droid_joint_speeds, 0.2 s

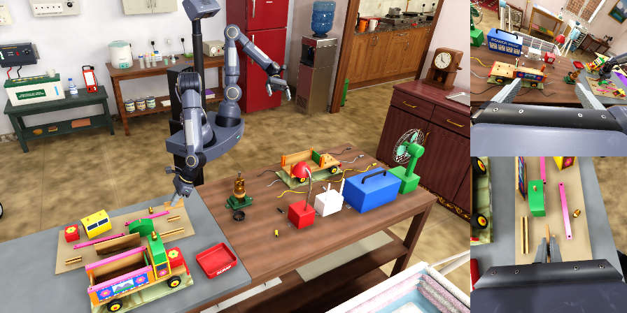R joints 32 28 -25 108 121 -37 125, 218 -600 111, -33 -41 -85, -78 62 0, 5. L joints 29 -10 0 130 60 60 78, 369 192 358, 54 -74 -40, -68 -66 31, 110. Torso joints 546. Base. Camera 961 -1371 995, -42 74 -53, 87 49 0

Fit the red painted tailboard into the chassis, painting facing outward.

[-0.28, -0.49, 0.16, 0.07, 0.04, -0.41, -0.44, 1.00, 0.00, 0.00, 0.00, 0.00, 0.00, 0.00, 0.00, 0.00, 0.000, 0.000, 0.000, 0.00]
